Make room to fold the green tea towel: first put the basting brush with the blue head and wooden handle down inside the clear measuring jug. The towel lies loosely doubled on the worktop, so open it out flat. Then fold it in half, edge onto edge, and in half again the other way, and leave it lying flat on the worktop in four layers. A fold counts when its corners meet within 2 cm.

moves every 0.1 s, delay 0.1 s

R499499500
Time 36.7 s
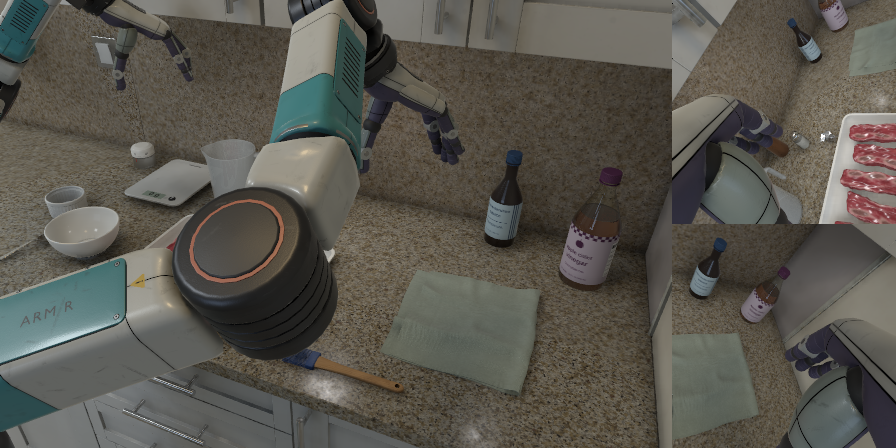C532 R523580412500600500593500538093t515490622i521603619m504605623r487605619l472601598e488564326 L422577482500600500407500462093t515510622i521397619m504395623r487394619l472398598e341585488

R499499500 L499500499m500501500
R500499499 Li498500500m500515501r500508502l500502501
Li496500500m500539494r500536501l501519507
Li495500500m501557477r501558485l504543503
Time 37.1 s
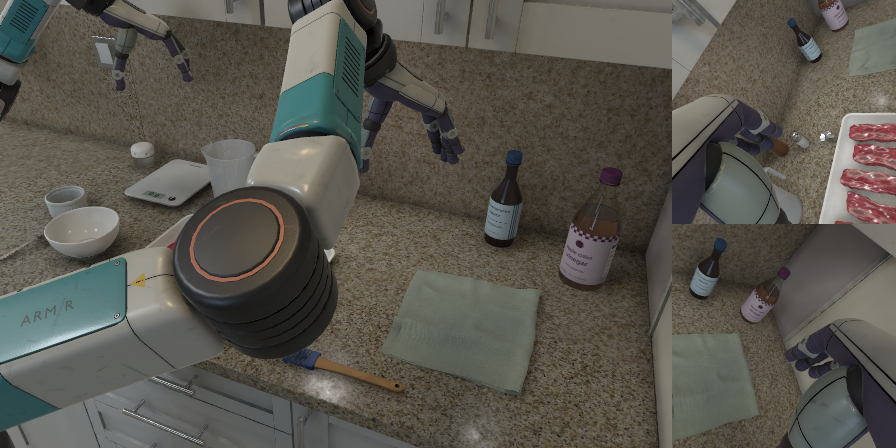C532 R523580412500600500592500538093t515490622i521603619m504605623r487605619l472601598e488564326 L422577482500600500408500462093t515510622i520397619m504404624r487400621l472400599e341585488

R499500500 L500499500m502550466r503560464l509560482
Lm502529471r504537462l509547467
Lr503515473l507525471
Lm501503494l502505487
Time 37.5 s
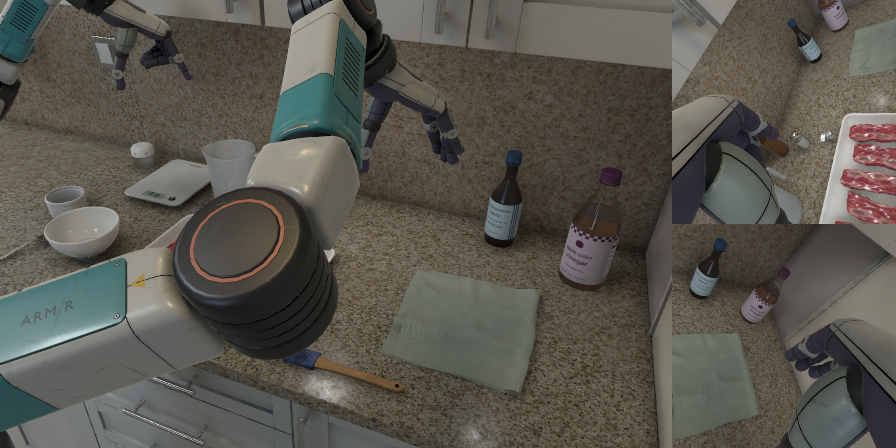C532 R523580412500600500592500538093t515490622i521603619m504605623r487605619l472601598e488564326 L422577482500600500407500462066t515510622i516397619m506462591r491466587l480464581e341585488

Lr500502494l502502494
R501502494 L498507501t500496500i499503501r500501497
R502507486500499500500 L497517503t500492500i499506502
R503513475500498500500 L497530505t500490500i500509503
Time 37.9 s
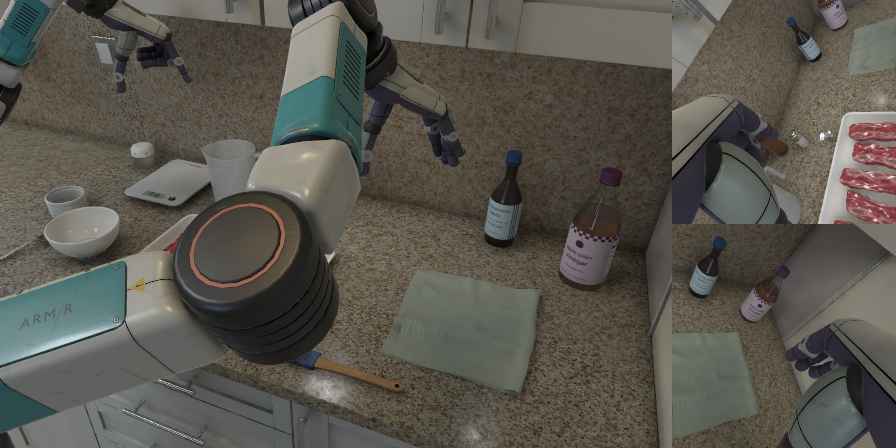C532 R523581410500600500592500538093t515490622i521603619m504605623r487605619l472601598e488564325 L421580482500600500407500462062t515508622i515398619m507464587r491469579l482468571e341587488

R505518466500497500500 L496541507t500490499i500510502
R506522461500497500500 L494548508t500490496i500510497e501556491
R506523459500497500500 L494551508t500489489i500510491e492552485
R506523457500497500500 L493552509t500490487i500510486e486547480
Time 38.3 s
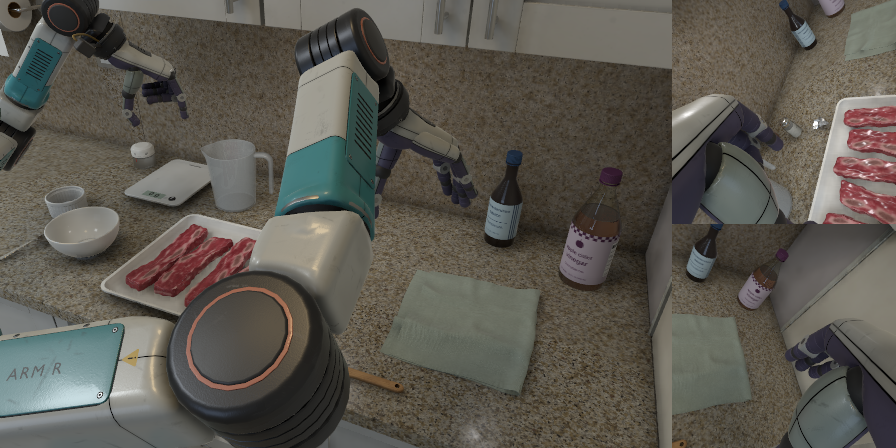C532 R525590395500600500591500542093t515490622i521603619m504605623r487605619l472601598e490570310 L420598485501600500407500462042t515494620i515412620m507464587r491469579l482468571e342607486

R506523457500497501500 L493552509t501491489i501510487e481540476
R506524457500497501500 L494552508t501493493i502509492e481537474
R506524457500497500500 L496553507t501495497i501503497e484536472
R506524457500497500500 L501552502500498500500t500495498i500502499
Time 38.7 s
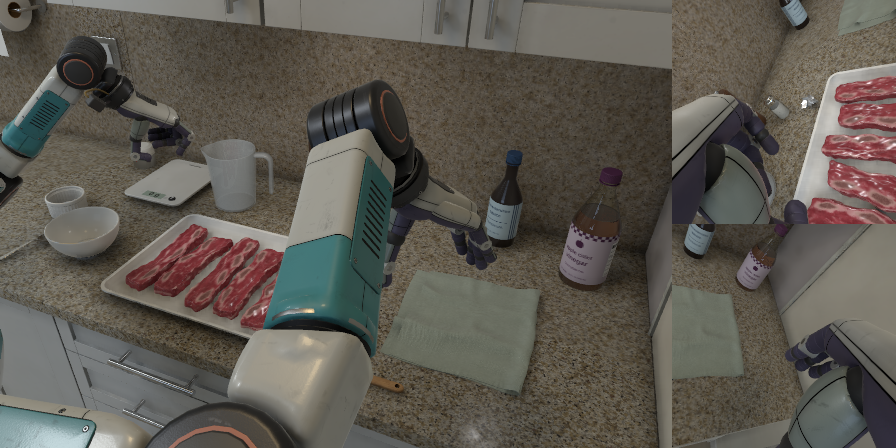C532 R528601376500600500589500546093t515490622i521603619m504605623r487605619l472601598e488578291 L417622489500600500408500462024t516482606i517424606m507464587r491469579l482468571e334626476

R506523457500497500500 L507551495500495499500t500498500i500503499m500500499r500500499
R506524457499497500500 L516545486499493499500t500495499i501508498m500501496r500501497l501500497
R506524458499497500500 L524537476498491498500t500499500i500501500m499500500r500500499l501500500
R506523460500497501500 L531525469498489498500t500496499i500503500m500500499r500500499l501500499
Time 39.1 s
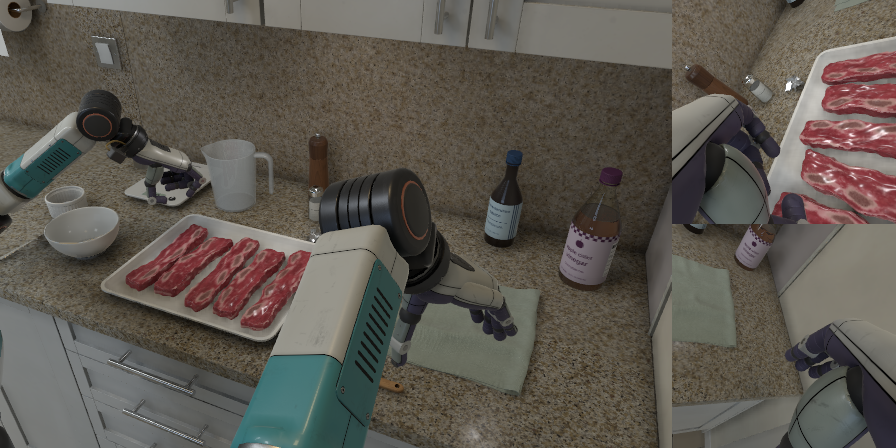C532 R531611357501600500586500550093t515490622i521603619m504605623r487605619l472601598e481585273 L422643486501600498411500455017t516478605i517429604m507464585r492469577l482468569e331638465

R506521462500497501500 L535514464498488497500t500501499i499497501m500499502r500499501l500500502
R505517468500498500500 L536507462498487497500e536506513
R503512477 L536503461498487497500m500500501e547510511
R502507487500499500500 L536501461498488497500t500501500i500499500e555514506
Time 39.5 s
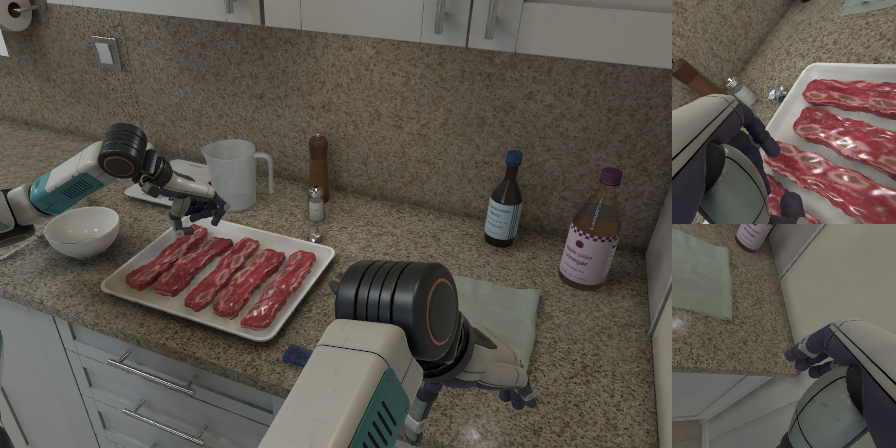C532 R533620342500600500584500554093t515490622i521603619m504605623r487605619l472601598e472589260 L438649470506600496421502439018t516478605i517426605m506463587r492468578l482468571e341641468

L536501461497488498500e562519497
R500501499 L537501461497488498500
L537501461497488497500
L535501462497489497500e557506488
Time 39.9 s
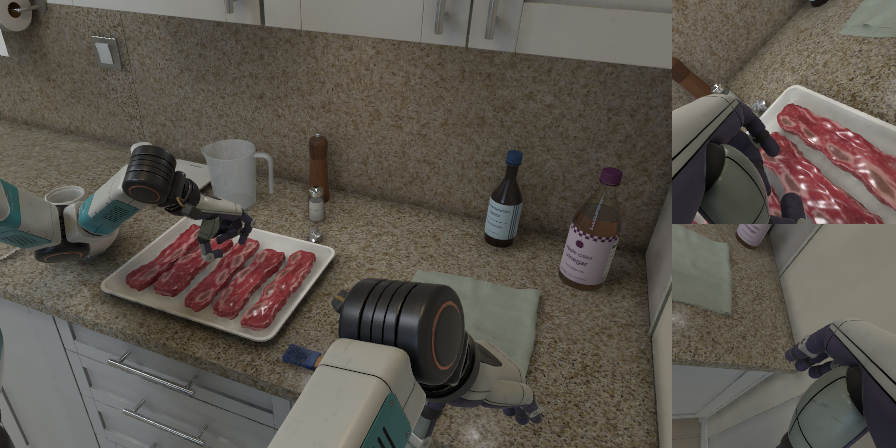C532 R534621340500600500584500554093t515490622i521603619m504605623r487605619l472601598e470589258 L454650453510599494434502425019t516478605i517426605m506464587r492468578l482468571e368649468

L531500465498491498500e548476514
L528500470498492498500e544452531
L527501471498491498500e547445527
L528502469497490499500e552448514
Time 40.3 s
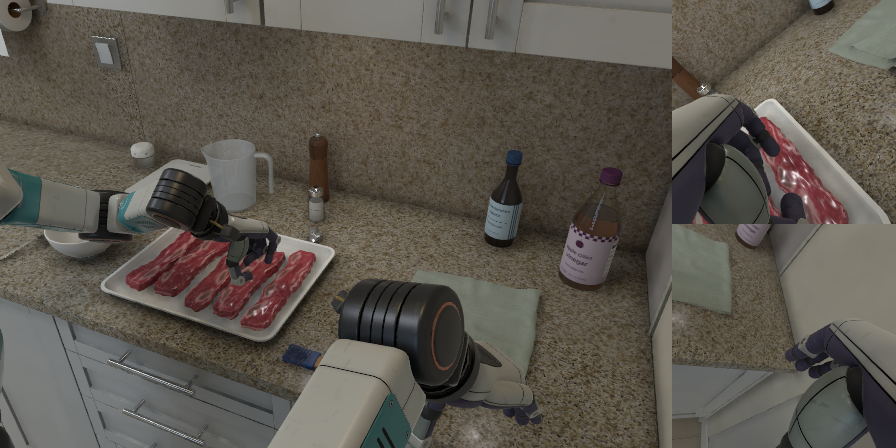C532 R534621340500600500584500554093t515490622i521603619m504605623r487605619l472601598e470590258 L468650438515599493446503416019t516478605i517426605m506464587r492468578l482468571e391641471

L529502468497490499500e552456500
L530504467497491498500e550468487
L529508468498492498500e543479481
L526512471498495499500e535485479
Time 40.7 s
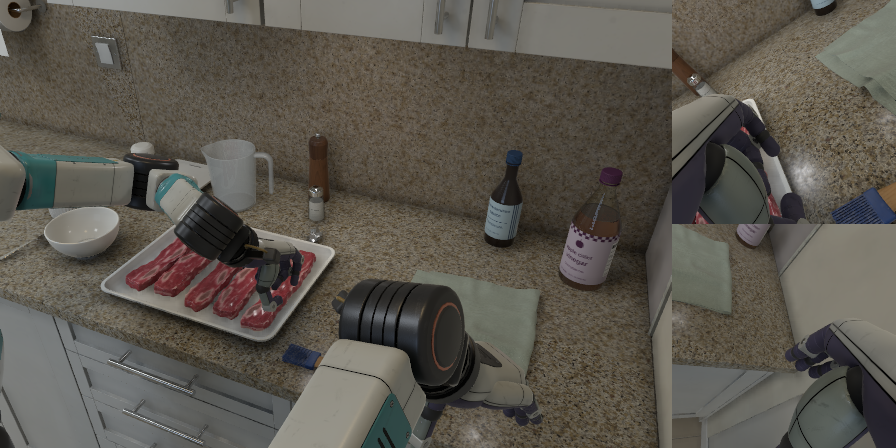C532 R534621340500600500584500554093t515490622i521603619m504605623r487605619l472601598e470590258 L482652424519598493459501409019t516478605i517426605m506464587r492468578l482468571e414622471

L523515475499497500500e528487482
L519519479e523487485
L516519483e518491486
L513515486e512500487
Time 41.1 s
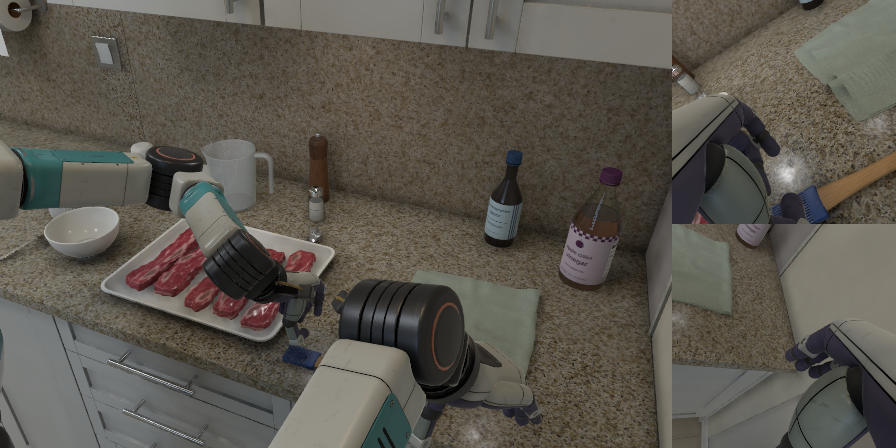C532 R534621340500600500584500554093t515490622i521603619m504605623r487605619l472601598e470590258 L492659413519598493463500407019t516478605i517426605m506464587r492468578l482468571e428616463

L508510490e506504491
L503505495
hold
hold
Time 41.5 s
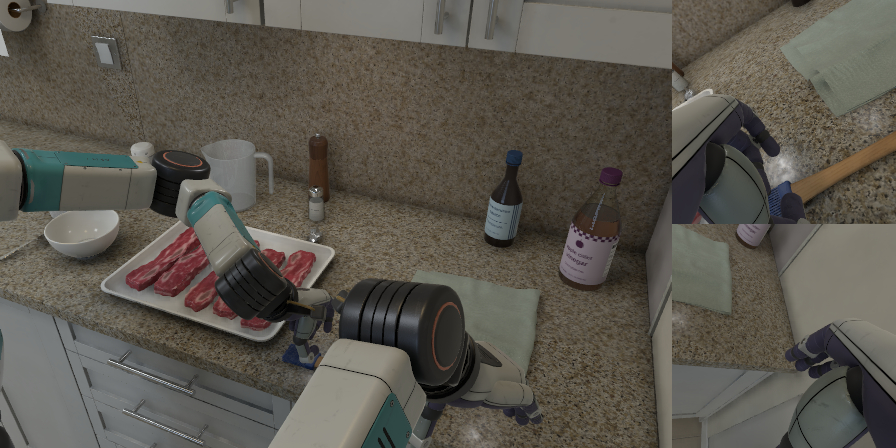C532 R534621340500600500584500554093t515490622i521603619m504605623r487605619l472601598e470589258 L495663410519598493463500407019t516478605i517426605m506464587r492468578l482468571e431616458

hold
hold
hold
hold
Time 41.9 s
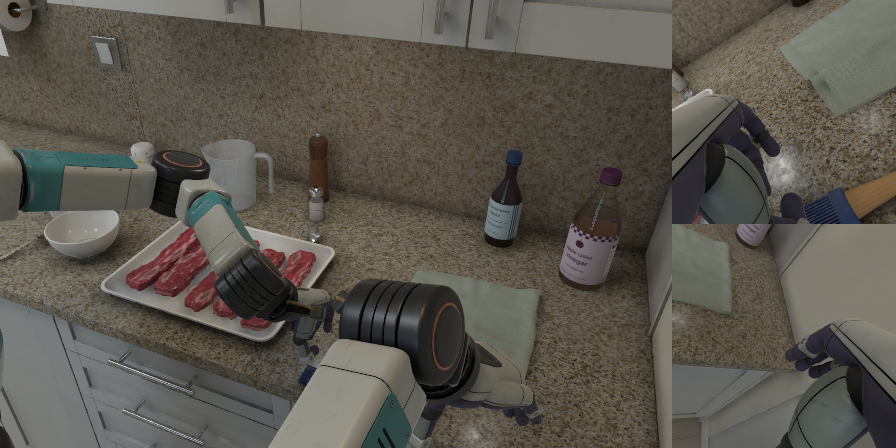C532 R534621340500600500584500554093t515490622i521603619m504605623r487605619l472601598e470589258 L495663410519598493463500407019t516478605i517426605m506464587r492468578l482468571e431616458

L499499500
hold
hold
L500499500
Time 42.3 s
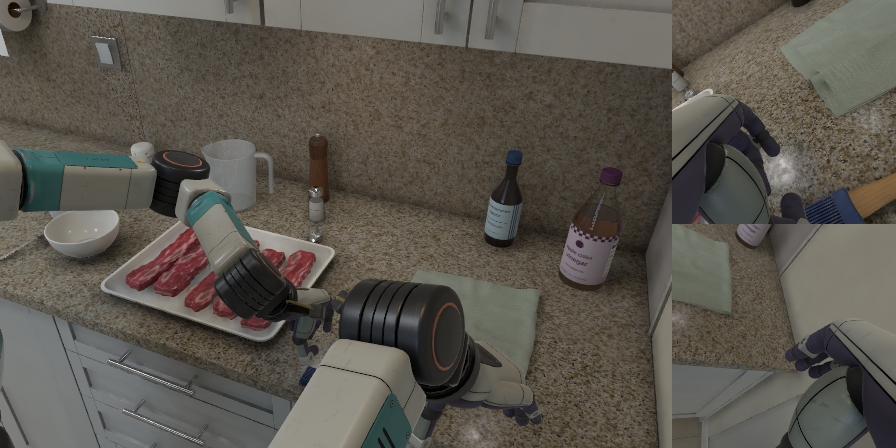C532 R534621340500600500584500554093t515490622i521603619m504605623r487605619l472601598e470589258 L495663410519598493463500407019t516478605i517426605m506464587r492468578l482468571e431616459

L501500499
L505503493
L509507487500501499500
L514510481
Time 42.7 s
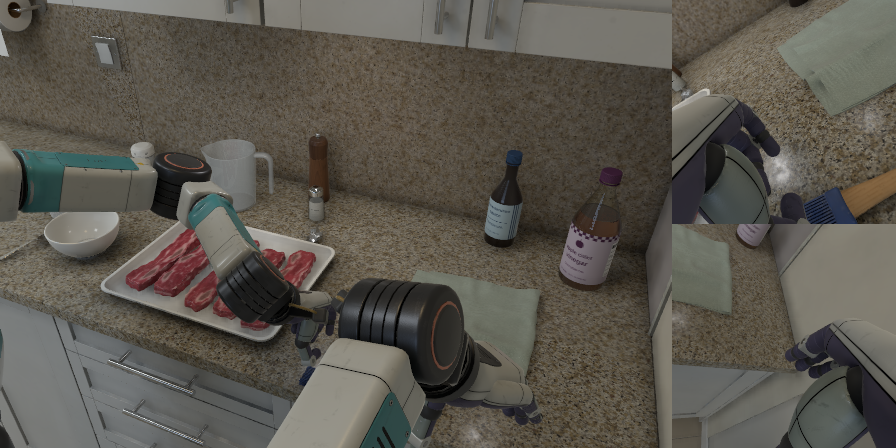C532 R534621340500600500584500554093t515490622i521603619m504605623r487605619l472601598e470589258 L496664408519598493463500407019t516478605i517426605m506464587r492468578l482468571e432617457

L517512478500501500500
L515510480500502500500
L510507486e508500487
L504504493
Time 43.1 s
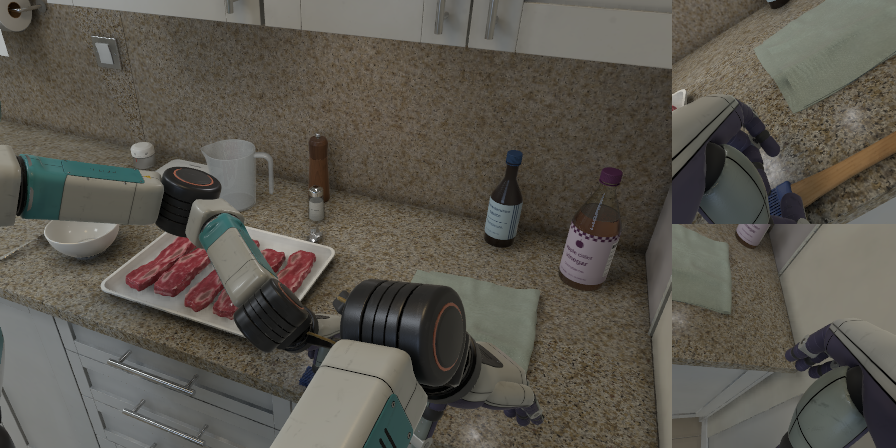C532 R534621340500600500584500554093t515490622i521603619m504605623r487605619l472601598e470589258 L503669399519598492461500408019t516478605i517426605m506464587r492468578l482468571e437619448

R498498500
hold
hold
L500499500
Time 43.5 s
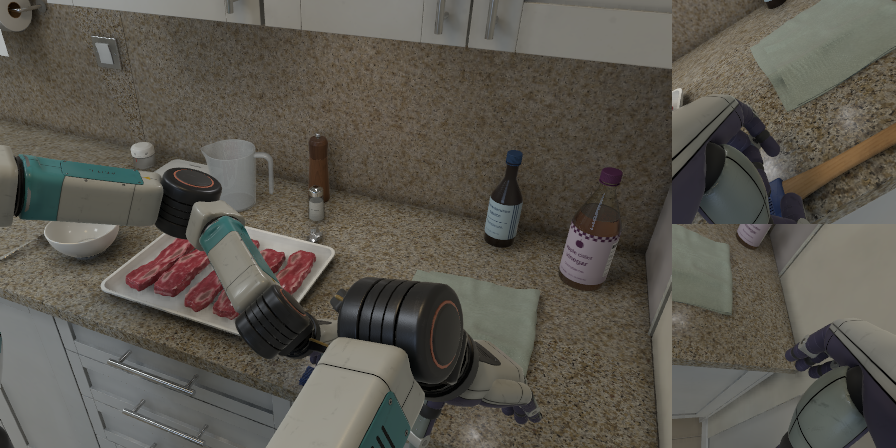C532 R534621340500600500584500554093t515490622i521603619m504605623r487605619l472601598e470589258 L504669398519598492461500408019t516478605i517426605m506464587r492468578l482468571e438619447

hold
hold
hold
hold
hold
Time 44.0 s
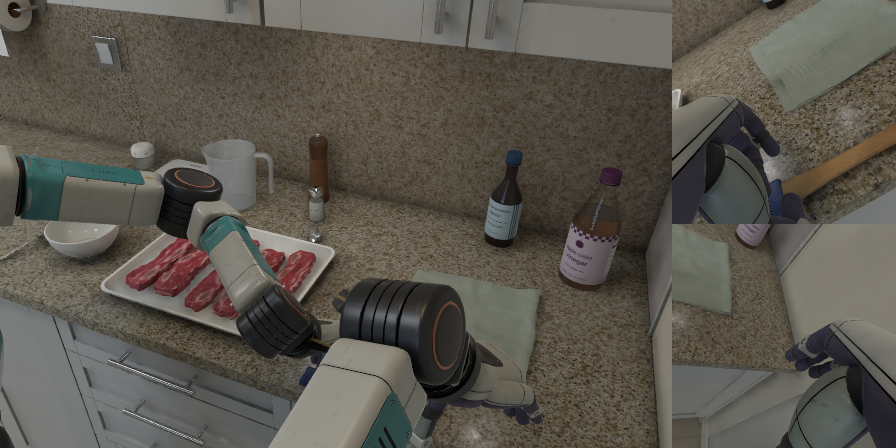C532 R534621340500600500584500554093t515490622i521603619m504605623r487605619l472601598e470589258 L504669398519598492461500408019t516478605i517426605m506464587r492468578l482468571e438619447

L498507501
L498514501
L499516500
L500514500
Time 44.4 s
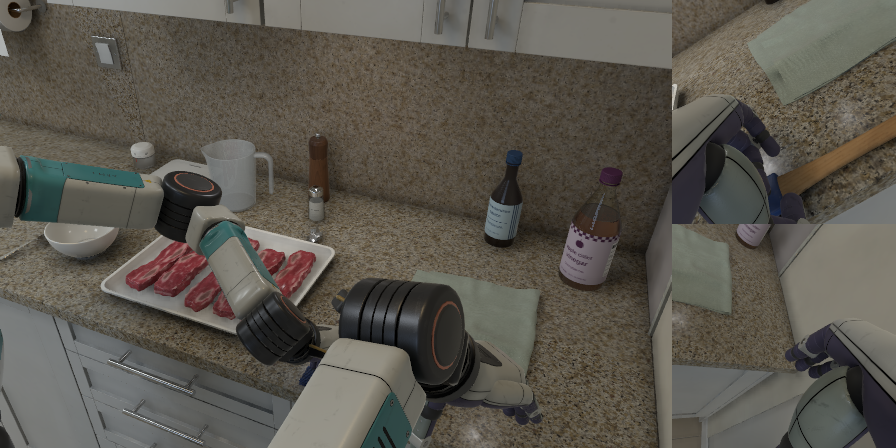C532 R534621340500600500584500554093t515490622i521603619m504605623r487605619l472601598e470589258 L504673399519598492461500408019t516478605i517426605m506464587r492468578l482468571e438621447

L500513500
L499511500
hold
L500501500
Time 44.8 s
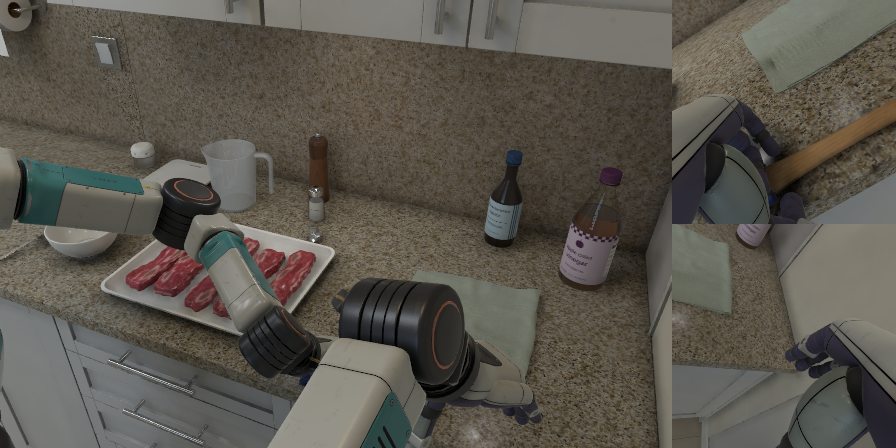C532 R534621340500600500584500554093t515490622i521603619m504605623r487605619l472601598e470589258 L504678398519598492461500408018t516478605i517426605m506464587r492468578l482468571e437624446

R500500500
hold
Lt501499500i500501500
Lt501495499i500505500
L500500500
Li501505500
Lt500498500i500504500
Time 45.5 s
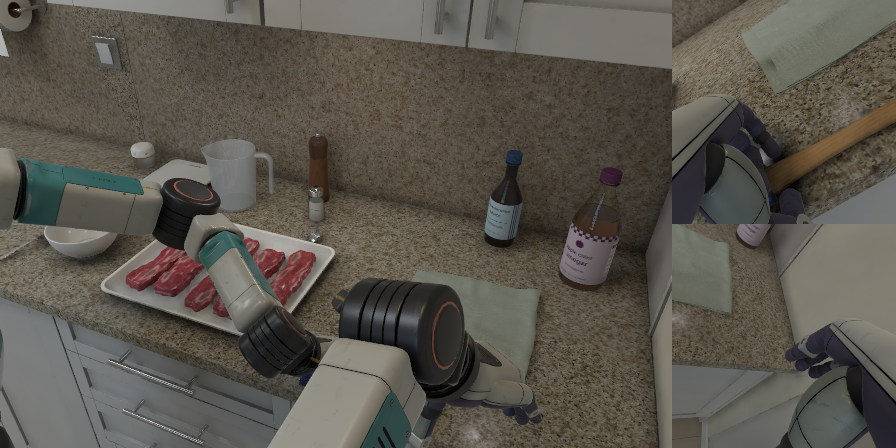C532 R534621340500600500584500554093t515490622i521603619m504605623r487605619l472601598e470590258 L504678399519598492461500408013t517475604i517429605m506464586r492468578l482468571e437624446

Lt500498500i500504500
Lt500498500i500504500
Lt500497500i500504500
Lt500497500i501505499
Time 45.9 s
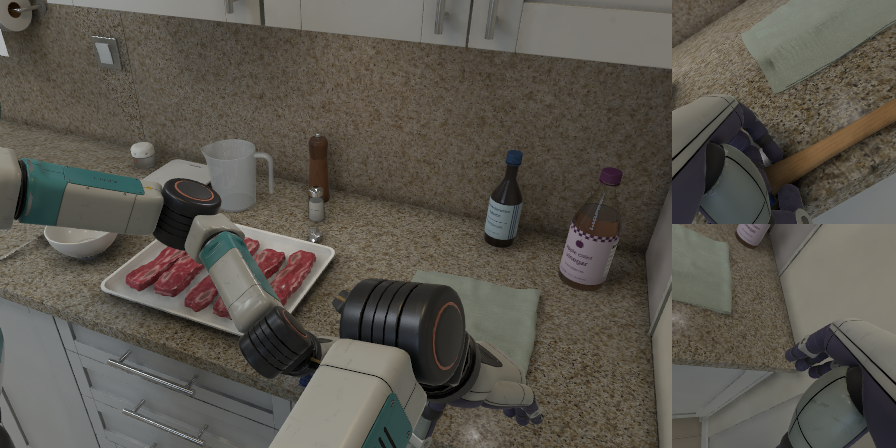C532 R534621340500600500584500554093t515490622i521603619m504605623r487605619l472601598e470590258 L504678398519598492461500408008t517472604i518434605m506464586r492468578l482468571e437624445

Lt500500499i500502499
R500500501 Lt501497498i501505497m500501498r500501497l501500498
Lt501492497i502508496m500502496r500501496l502501496
Lt501491497i502509496m500502496r500501496
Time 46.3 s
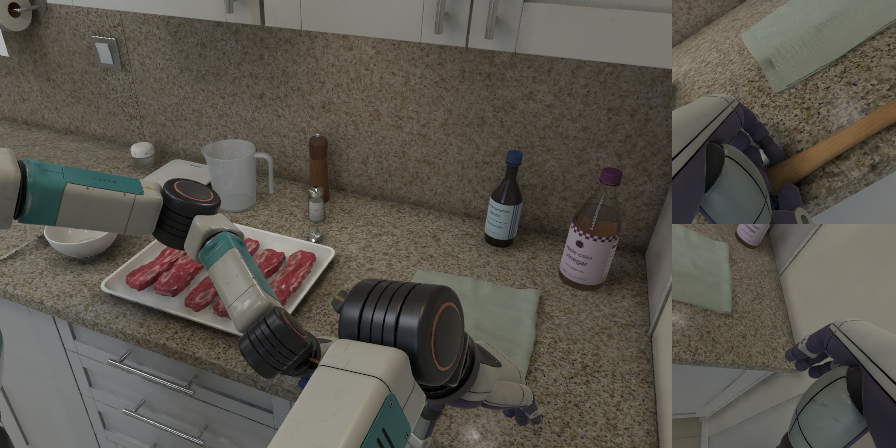C532 R534621340500600500584500554093t515490622i521603619m504605623r487605619l472601598e470590258 L504678398519598492461500408006t518471603i518436605m507464586r492468578l482468570e437624445

Lt501490496i502510495m500502496r500501496l502500496
Lm500502496r500501496l502500496
L500499499t500490496m500501496r500501496l501501496
L500495499m500501496r500501496l501501496
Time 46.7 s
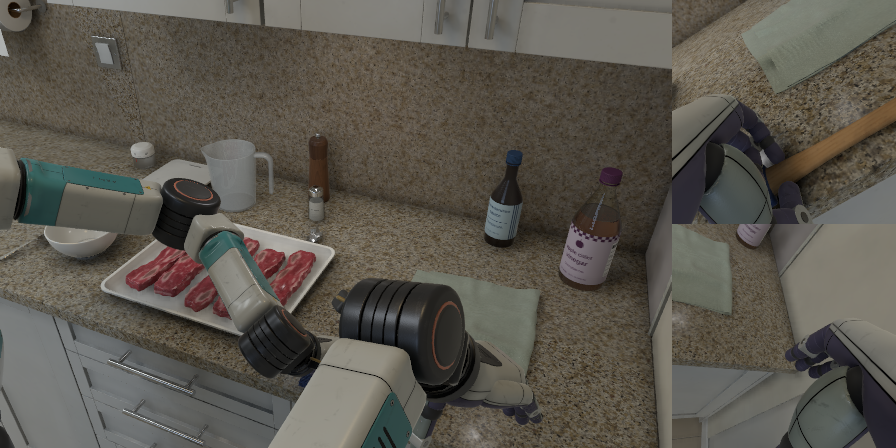C532 R534621340500600500584500554093t515490622i521603619m504605623r487605619l472601598e470590258 L504678399519598492461500408004t518470604i519436604m507467581r492470573l483469565e437624446

L500489500500501501500m500501496r500501496l501501496
R500499500 L499479503502501502500t501490495i501510496m500501496r500501496e504486504
L498471505504502503500m500501496r500501496l500500498e506480505
L498464507505503505500m500500496r500501496e507478505
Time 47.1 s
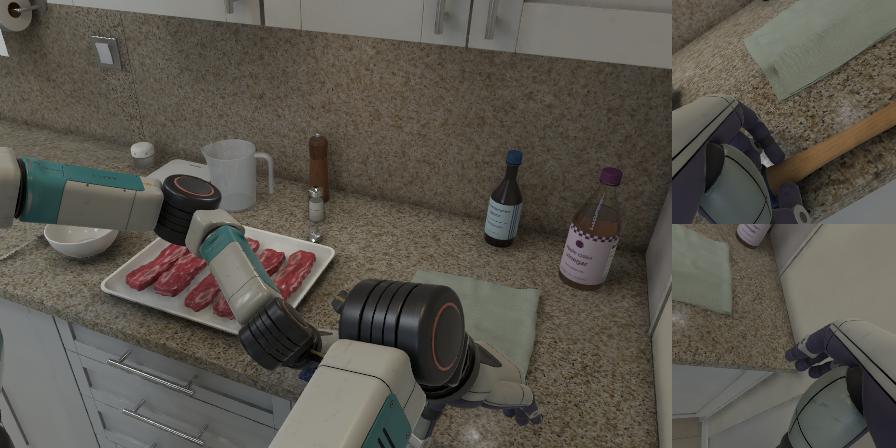C532 R534621340500600500584500554093t515490622i521603619m504605623r487605619l472601598e470589258 L504673399518598493460501408003t517470605i519437604m507468576r492471569l484470560e438621446

L497460510506503506500e508469507
L493459516507504507500m500500497r500500497l501499499e507453512
L489462524508505508500e503443516
L484468532509505509500e496441520
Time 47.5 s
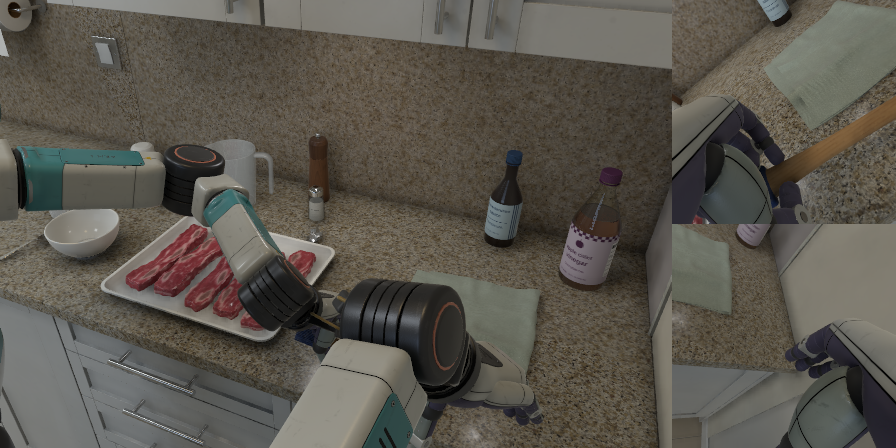C532 R534621340500600500584500554093t515490622i521603619m504605623r487605619l472601598e470589258 L502657404509600501455506411003t518470605i518437605m507468572r492472566l483470558e441606450

L481474537509505510500m500499499r499499497l500499500e490443520
L479476540509505510500e485446520
L477477541509505509500e481448517
L477478541509505509500e478455516
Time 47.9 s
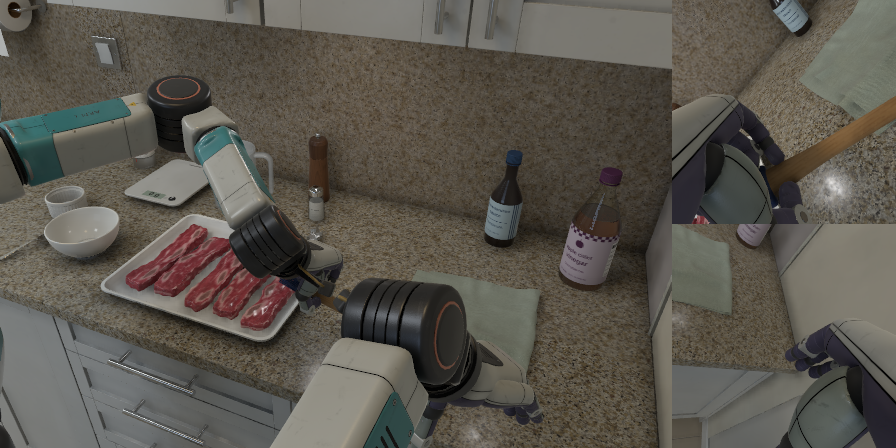C532 R534621340500600500584500554093t515490622i521603619m504605623r487605619l472601598e470589258 L493645420496599515447511416003t518470605i518437605m507468570r492471564l483469556e436581459

L480479541510505510500e477470517
L480478541510505510500e476480518
L478479541509505510500e474482518
L478479541509505509500e472483518
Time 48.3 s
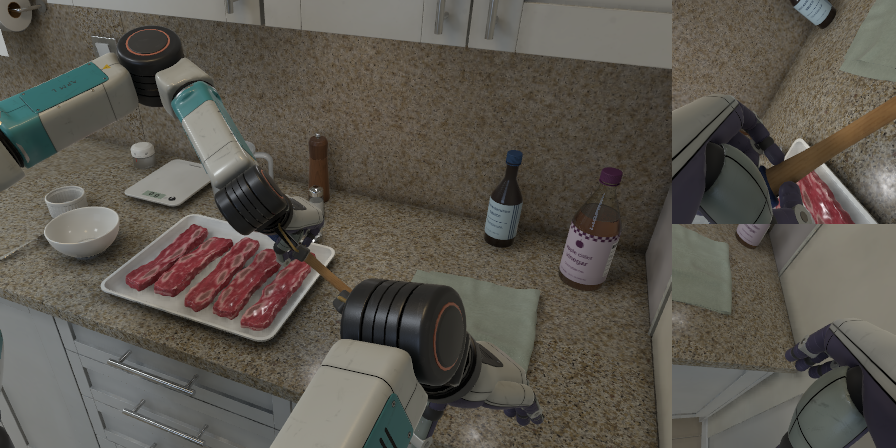C532 R534621340500600500584500554093t515490622i521603619m504605623r487605619l472601598e470589258 L483635439484594530439514422003t518470605i518437605m507467570r492471564l483469556e426566467

R499500502 L478479541510505509500e470486518
R498504510500498500500 L477479542510505509500e469487516
R497508520500497500500 L477479542510505509500
R496512529500495500500 L478479541509505509500
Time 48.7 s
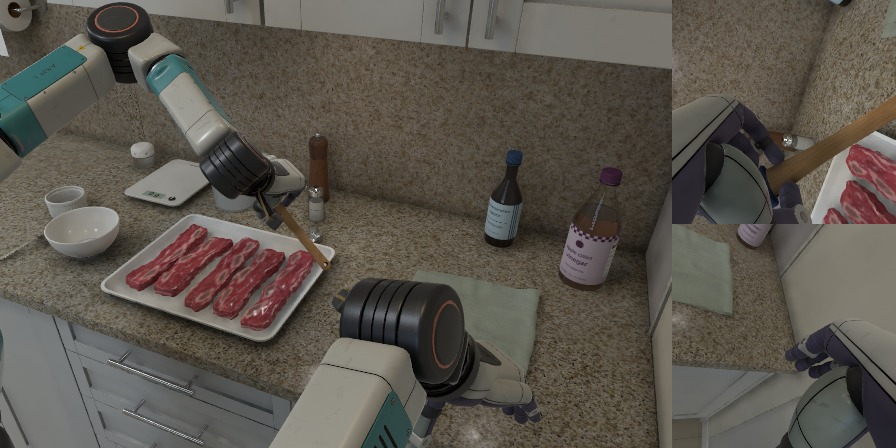C532 R534622341500600500583500555093t515490622i521603619m504605623r487605619l472601598e471590259 L473626458475586544431516430003t518470605i518437605m507467570r492471564l483469556e413560475

R496515535500494499500 L478480541509505510500
R496516537500494499500 L478480541510505510500t500490494i501509496
R495516538500493500500 L478479541510505509500
R495516538501493500500 L478480541510505509500
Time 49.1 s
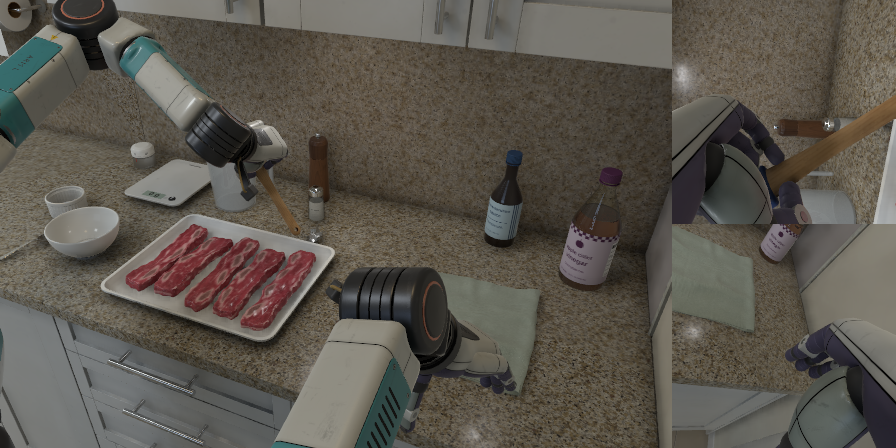C532 R532628356500600500579500562093t515490622i521603619m504605623r487605619l472601598e477593267 L463616477467575558423514438003t518470605i518437605m507467570r492471564l483469556e397557481

R495516538501494499500e513505523 L478482542509505509500
R495516538501494499500 L479484541509504508500e462511512
R496515538501493499500 L481486541509504508500e464522513
R495517538500493500500 L482489542508505508500t500490495i502510495e465532512
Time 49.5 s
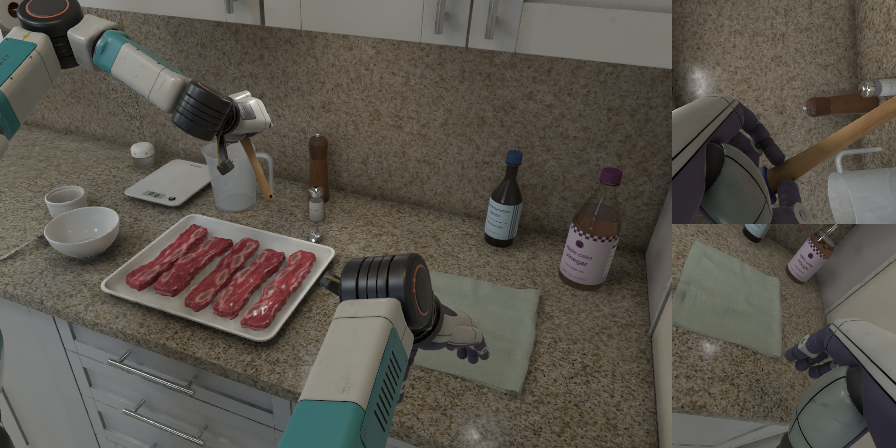C532 R530635373501600501572499569093t515490622i521603619m504605623r487605619l472601598e483595278 L453608496463561570417512445001t518468603i518437605m507467570r492471564l483469556e380560487

R495517537500494500500 L482491542508504507500e464532510
R495516538501494499500 L483493542508504507500e469529506
R495515538501493499500 L484495541507504507500e471524503
R495516537501493499500 L485497541506504506500e473522501
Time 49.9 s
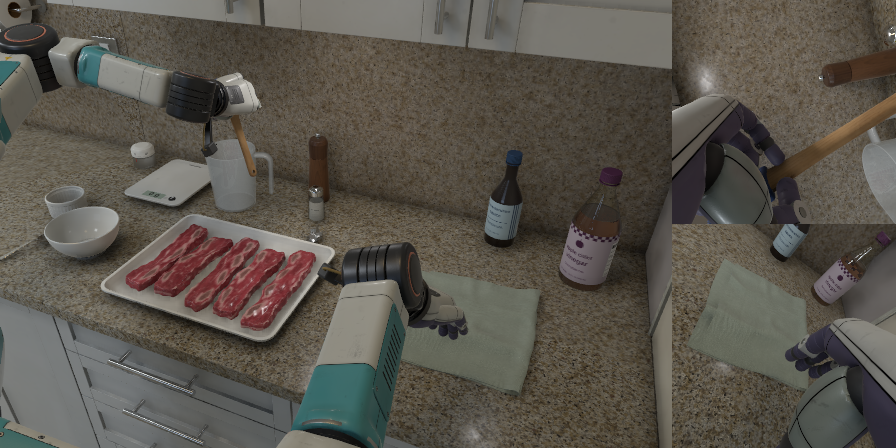C532 R528643390501600501565498576093t515490622i521603619m504605623r487605619l472601598e488599292 L446604515461548579413508452000t518467603i518436606m507467570r492471564l483469556e365573491

R495516537501493499500 L486498541506503505500
R496516538501493500500 L487500542506503505500
R496516538500494500500 L487500541506503505500
R495516537500494499500 L487500540506503505500t499492496
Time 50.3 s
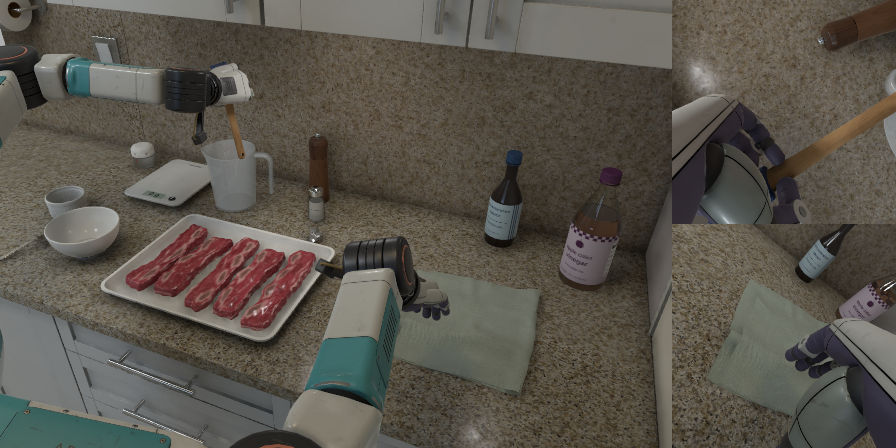C532 R526650407501600502556498583093t515490622i521603619m504605623r487605619l472601598e490604306 L440603533462537584410504457000t518467603i518436606m507467570r492471564l483469556e354581491

R495514535501494499500 L488501538506503505500
R497511528501495499500 L490501531505503504500i502512493
R498508519501497499500 L493500521503502503500t499494497i502510494r500500499
R499504509 L497499510t499495498i502509495
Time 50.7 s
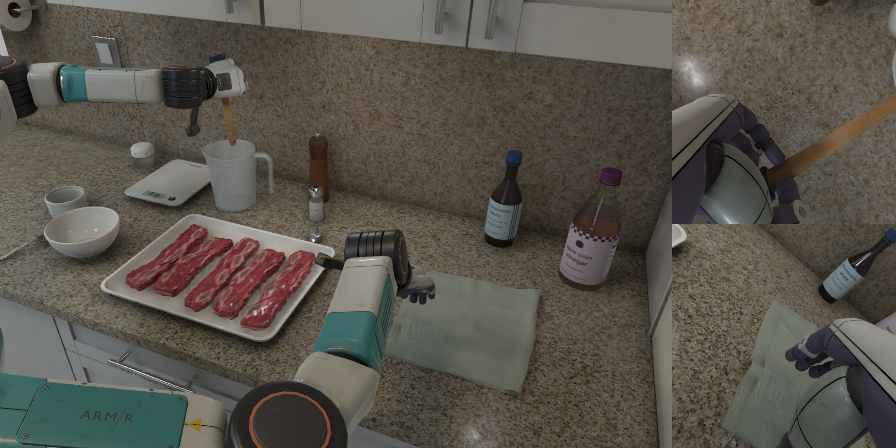C532 R524657422502600502548497587093t515490622i521603619m504605623r487605619l472601598e490607320 L435603550463527589408501461000t518467603i518436606m507467570r492471564l483469556e348585490

R499501502500499500500 L500499502501501500500t499498499i501506497
hold
Lm500500501
Ll501500502
